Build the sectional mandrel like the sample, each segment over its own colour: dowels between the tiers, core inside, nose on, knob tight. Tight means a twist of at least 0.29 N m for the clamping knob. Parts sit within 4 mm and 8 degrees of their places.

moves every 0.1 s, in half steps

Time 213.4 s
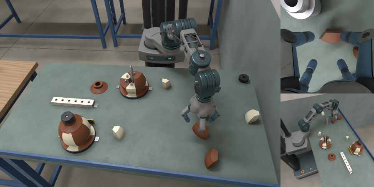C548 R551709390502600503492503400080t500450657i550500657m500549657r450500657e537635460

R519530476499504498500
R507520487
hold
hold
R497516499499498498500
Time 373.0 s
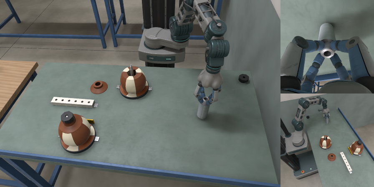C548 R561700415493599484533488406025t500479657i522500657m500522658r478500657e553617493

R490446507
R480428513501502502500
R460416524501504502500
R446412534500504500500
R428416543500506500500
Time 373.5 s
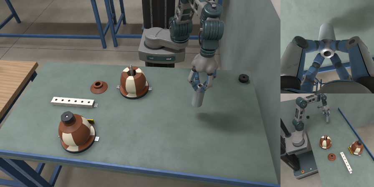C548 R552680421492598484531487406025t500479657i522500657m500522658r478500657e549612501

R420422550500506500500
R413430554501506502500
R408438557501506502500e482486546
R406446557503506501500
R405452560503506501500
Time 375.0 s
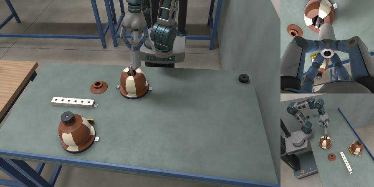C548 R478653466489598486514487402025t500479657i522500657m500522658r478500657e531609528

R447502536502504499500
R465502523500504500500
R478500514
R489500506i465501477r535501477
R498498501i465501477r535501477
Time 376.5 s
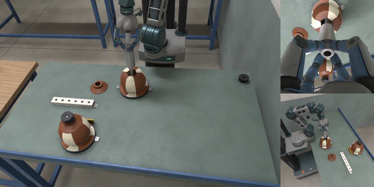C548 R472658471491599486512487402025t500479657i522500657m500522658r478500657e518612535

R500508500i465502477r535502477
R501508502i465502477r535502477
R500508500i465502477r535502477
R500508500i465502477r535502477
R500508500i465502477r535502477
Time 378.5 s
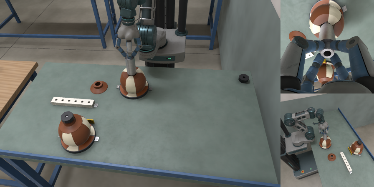C548 R472671471491599486512488401025t500479657i522500657m500522657r478500657e502616546

R501506502499500498500i464502477r535502477e494502506
R500502500i464502477r535502477
Ri464502476r535502476
R501498502500500500500i464502476r535502476
Ri464502476r535502477
Ri464502476r535502477
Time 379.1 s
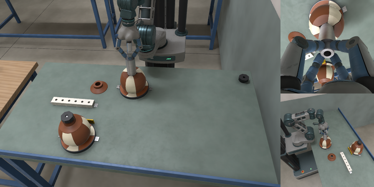C548 R472672471491599486512487402025t500479657i522500657m500522657r478500657e501616547

R500496500i464502476r535502477
Ri464502476r535502477
R500504500i464502476r535502477
R500516500i464502476r535502477
R500530500i464502476r535502477
R500538500i464502476r535502477
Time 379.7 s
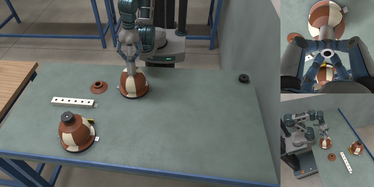C548 R472677471491599486512487401025t500479657i522500657m500522657r478500657e500616547

R500544500i464502476r535502477
R500548500i464502476r535502477
R498548501500500500500i464502476r535502477
R500544500i464502476r535502477e472496504
R499538498i464502476r535502477e422490510
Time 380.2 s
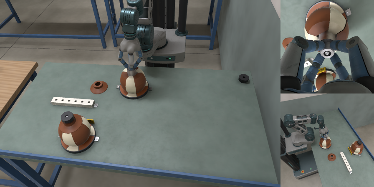C548 R472690470491599487512488401025t500479657i522500657m500522657r478500657e498615548

R497528499i464502476r535502477e388482511
R499520503i464502476r535502477e398482505
R501516502i464502476m501463475r535502477e436486500
R501514502i464502476m501463475r535502477e466490496
R501514502i464502476m501463475r535502477e476490493
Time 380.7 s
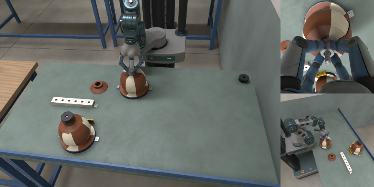C548 R472696471491599487511488401025t500479657i522500657m500522657r478500657e477611548

R501510502i464502476m501463475r535502477e481492494
Ri464502476m501463475r535502477e489498497
R500498500i464503476m501463475r535503477
Ri464503476m501463475r535503477
Ri464503476m501463475r535503477
Ri464503476m501463475r535503477
Ri464503476m501463475r535503477
R503498501i464503476m501463475r535503477
Ri464503476m501463475r535503477
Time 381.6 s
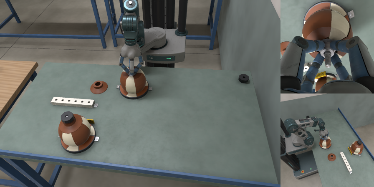C548 R472698471491599487512488401025t500479657i522500657m500522657r478500657e475610547

Ri464503476m501463475r535503477
Rt500520489i464503476m501463475r535503477
Ri464503476m501463475r535503477
R500502500t500517492i470502482m501469481r529502483
Rt500506497i488501494m500488494r512501494
Rt500499500i501500500m500501500r499500500
Rt500497500i503500500m500503500r497500500e492498498
Rt500496500i505500500m500504500r496500500
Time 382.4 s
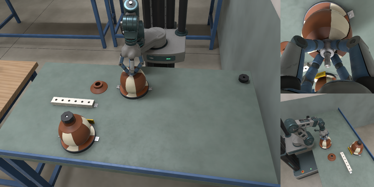C548 R472698470491599486512488401030t500476657i524500658m500525658r475500657e474610547

R501500502
R501496502e488496499
R500486500i502500500m500502500r499500500e482496501
R497472499e482498505
R498454501t500499500r499500500e488502511
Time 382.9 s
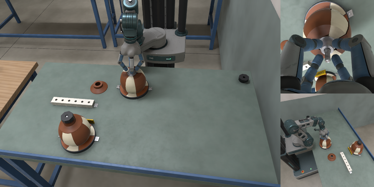C548 R472693471491599486512487401036t500473657i528500657m500528658r473500657e471609548

R496440500
R469436501504502498500r499500500
R437440505507502496500t500494501i505500500m500505500r495500500
R411456507507502496500t500485501i514500500m500514500r486500500
R397476508507502496500
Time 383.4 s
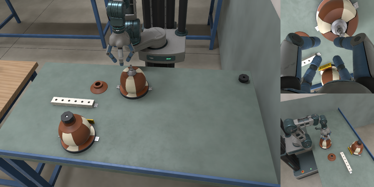C548 R458679472494599490510491401054t500463658i536500658m500536658r465500658e472608550

R393504508507502496500
R396528509507504496500
R403550509505504497500
R412564506504502500500
R423576505504500500500
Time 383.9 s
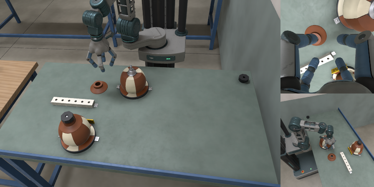C548 R432690474498600497508497400066t500458658i542500657m500542658r458500657e468605538

R430584506504502498500
R442588506504502498500
R453588505
R467578502503502501500
R476566502
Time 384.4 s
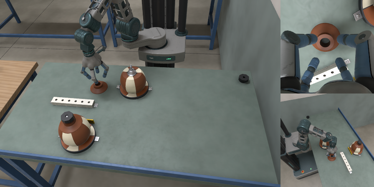C548 R419712476500600500507500400066t500458658i542500657m500542658r458500657e456607525

R487552500
R494538501
R498520501
hold
R502500499500500500500
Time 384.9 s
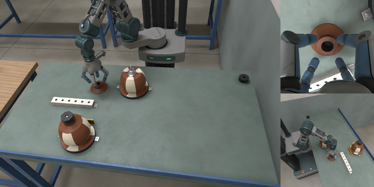C548 R417719476500600500507500400066t500458658i542500657m500542658r458500657e452609521

hold
R500500500
R498508501
R498518501
R499526498
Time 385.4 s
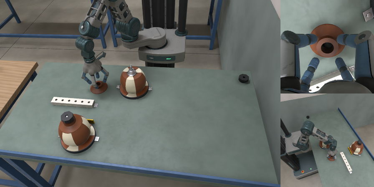C548 R417721476500600500507500400066t500458658i542500657m500542658r458500657e452610520

R499528498t500506500i495500500m500494500r505500500
R500524500
R500516500t500506500i495500500m500494500r505500500
R500510500t500506500i495500500m500494500r505500500
Rt500503500i495500500m500494500r505500500
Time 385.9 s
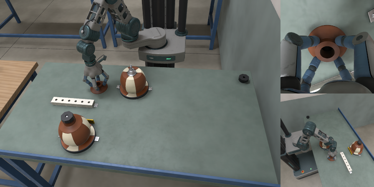C548 R417726476500600500507500400053t500464658i536500658m500536658r464500658e450611517

Rt500502499i499500500m500498499r501500500
Rt500507497i491500497m500490496r508500497
Rt500513495i483500494m500482493r517500494
Rt500517493i476500490m500475489r523500490
Rm500476490
Rt500516494r522500491
R500498500
R500486500
R502472499
R504452500
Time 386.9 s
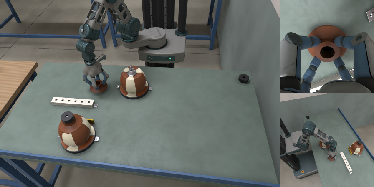C548 R417723475500600500507500400050t500466657i535500657m500535657r466500657e451611518

R511434499500498500500e524486537
R524416498
R537404496
R554402494
R564404493
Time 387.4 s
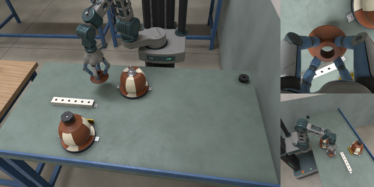C548 R425701475499600500508500400050t500466657i535500657m500535657r466500657e461606530

R576410493502498499500
R586418490
R595430487501496497500
R601440489
R603452490
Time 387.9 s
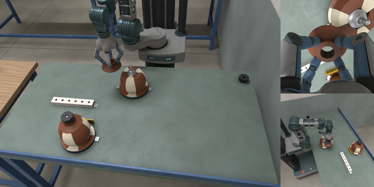C548 R448681472500600500509500400050t500466657i535500657m500535657r466500657e472605540

R603466490502498499500e509504516
R593480491
R578492492
R554504494501498497500
R532512496
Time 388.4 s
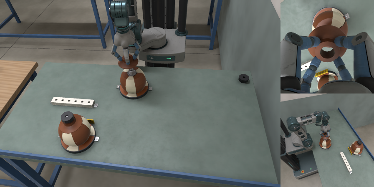C548 R470676470499600500510500401050t500466657i535500657m500535657r466500657e473607542

R515516499499498498500
R506520499
R502526499
R498532501
R498532501
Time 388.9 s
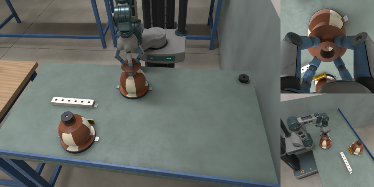C548 R472683470500600500511500401050t500466657i535500657m500535657r466500657e473607541

R500528500
R500518500
hold
hold
hold
R500500500
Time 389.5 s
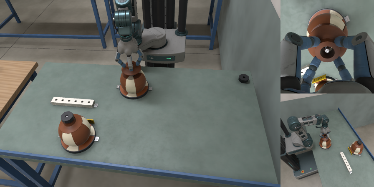C548 R472687470500600500511500401050t500466657i535500657m500535657r466500657e473606541

R500504500
R500508500
R500510500
R500512500
R500512500
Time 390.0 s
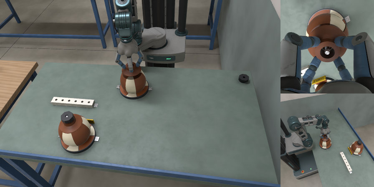C548 R472690470500600500511500401050t500466657i535500657m500535657r466500657e473606540

R500510500
R501510502
R500510500
R500510500
R500510500
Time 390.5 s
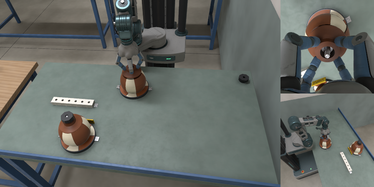C548 R471693470500600500511500401050t500466657i535500657m500535657r466500657e473606539

R500510500
R500510500t500515495
R500508500
R500504500
hold
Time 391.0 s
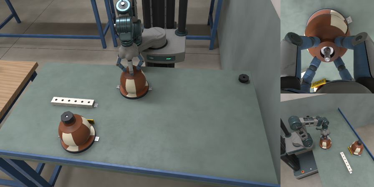C548 R471695470500600500511500401051t500465657i535500657m500535657r466500657e473606538

hold
R500504500t500508498i487500496m500486496r513500496
Rt500501500i499500500m500499500r501500500
Rt500498500i502500500m500502500r498500500
Rt500496500i504500500m500504500r496500500
R500502500t500496500i504500500m500504500r496500500
R500496500
R500484500t500498500i502500500m500503500r497500500
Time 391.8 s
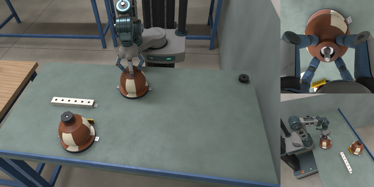C548 R472694470500600500511500401060t500460657i540500657m500540658r461500657e473606538

R504474498t500498500
R522470486502490499500i501500500
R546472471502476499500
R570474458501468502500
R587474451500464500500t500501500m500499500
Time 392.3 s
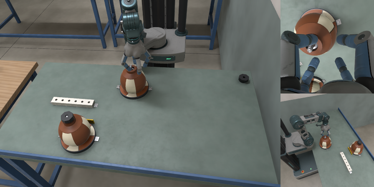C548 R483687463500600500529500404064t500459658i541500657m500541658r459500657e474606534

R599476451500462500500
R605480455500462500500
R610484459500462500500
R612488463499462498500
R613492469499462498500
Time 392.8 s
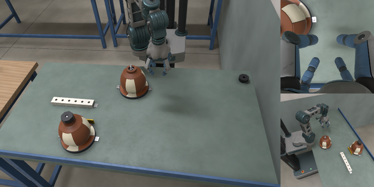C548 R511682452500600501560501420062t500460657i541500657m500540658r459500657e482605518

R613494473500464500500
R616498479500464500500
R616502483499464498500
R615504490499462498500
R615508495499462498500
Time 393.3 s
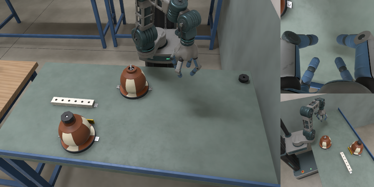C548 R542682447499600501584501445062t500460657i541500657m500540658r459500657e497606504

R617514498499464498500
R616516504499464498500
R615520511499464498500
R614524513499464498500e571520471
R612528519499464498500
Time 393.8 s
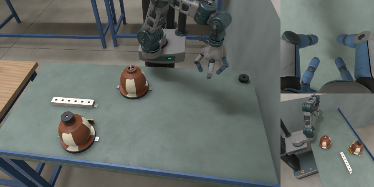C548 R573688449499600501597501476062t500460657i541500657m500540658r459500657e517609494

R608530523499464498500
R609534530499464498500
R607538533500466500500
R601542536500466500500
R599544540499466498500
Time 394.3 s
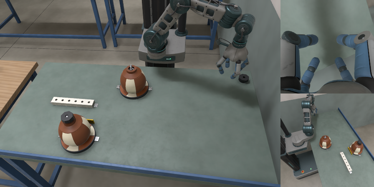C548 R602698458498600501600501509062t500460657i541500657m500540658r459500657e539616491

R596548544499466498500
R593552545499466498500
R586556549499466498500
R578556549499468498500
R563554541499472498500
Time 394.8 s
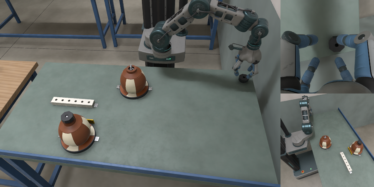C548 R625712470499600500592501539062t500460657i541500657m500540658r459500657e559625493

R548550533499476498500
R528540523499484498500
R517530514499490498500
R506516506
R501504502
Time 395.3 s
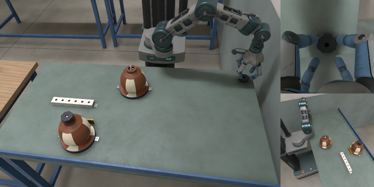C548 R631720474499600499587501549062t500460657i541500657m500540658r459500657e567630495

hold
hold
R497510499502502499500
R495522498502506499500
R495528498
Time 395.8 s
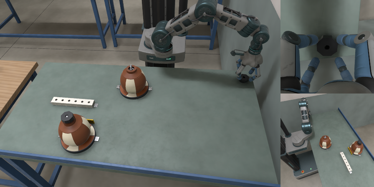C548 R630723474500600500588500547062t500460657i541500657m500540658r459500657e567630494

R496530500502504499500t500505500i495500500m500495500r505500500
R497524499
R499518498t500505500i495500500m500495500
Rt500505500i495500500m500495500r505500500
Rt500499500i499500500m500499500r505500500
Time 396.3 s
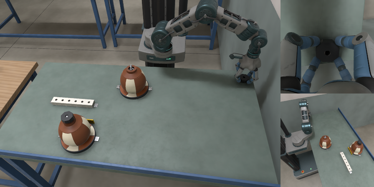C548 R630728474500600501589500546053t500465658i536500658m500536658r464500658e568632493

Rt500503499i496500499m500495499r504500499
Rt500509497i487500496m500486495r512500496
Rt500515495i478500492m500477491r520500492
Rt500516494i476500490m500475490r522500491
Rm500476490
hold
R498498501
R498486501
R496472500
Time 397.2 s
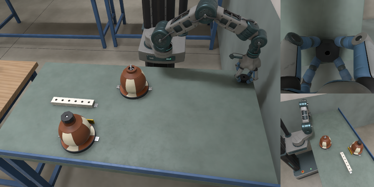C548 R630727474500600501589500546050t500466657i535500657m500535658r466500657e567632494

R481458499499498498500
R461448499500496500500
R436442498500494500500
R417444497500492500500
R401448497500492500500
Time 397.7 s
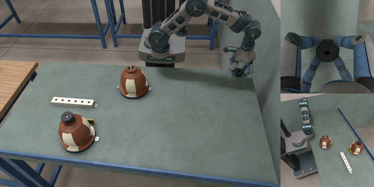C548 R617714474501600500587499550050t500466657i535500657m500535658r466500657e553622495

R393454496501492502500
R389460496501492502500
R387464497501492502500
R387466497501492502500
R387468497501492502500
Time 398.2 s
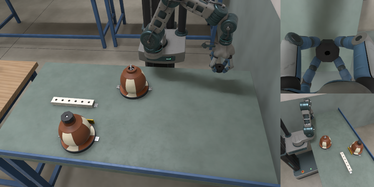C548 R588703473501600500583499556050t500466657i535500657m500535658r466500657e526610499

R386470495501492502500
R384470496501492502500
R384472496501492502500
R385474498501492502500
R384476496502492504500
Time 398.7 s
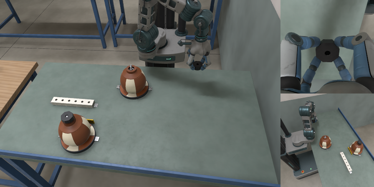C548 R558696472501600500579499562050t500466657i535500657m500535658r466500657e499605507

R384476496501492502500
R384476496501492502500
R384476496501492502500
R384478496499492503500
R384478496499492503500
